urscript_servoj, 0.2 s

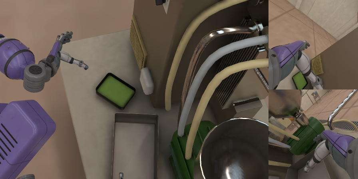R joints 48 22 -23 133 0 -72 112, 559 -81 812, 60 71 -37, 70 -69 -19, 96, tips 15 -12 123, 21 106 124, 4 106 125, -13 107 122. L joints 2 97 62 143 -131 107 -7, 480 376 1030, 92 3 -38, 13 -96 23, 96, tips 15 36 107, 21 -130 107, 4 -130 108, -13 -129 106. Torso joints 239. Camera 369 -385 2405, 17 38 -91, 96 -27 6
servoj([0.8459, 0.3847, -0.4060, 2.3296, 0.0080, -1.2523, 1.9504]) # right
rq_move(0) # right
set_thumb([0.015, -0.012, 0.123]) # right
set_index([0.021, 0.106, 0.124]) # right
set_middle([0.004, 0.106, 0.125]) # right
set_ring([-0.013, 0.107, 0.122]) # right
servoj([0.0275, 1.6967, 1.0896, 2.4995, -2.2785, 1.8615, -0.1152]) # left
rq_move(0) # left
set_thumb([0.015, 0.036, 0.107]) # left
set_index([0.021, -0.130, 0.107]) # left
set_middle([0.004, -0.130, 0.108]) # left
set_ring([-0.013, -0.129, 0.106]) # left
set_torso([0.239])

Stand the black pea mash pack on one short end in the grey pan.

servoj([0.0244, 1.6980, 1.0876, 2.4964, -2.2707, 1.8557, -0.1060]) # left
set_thumb([0.015, 0.036, 0.106]) # left
set_ring([-0.013, -0.131, 0.105]) # left
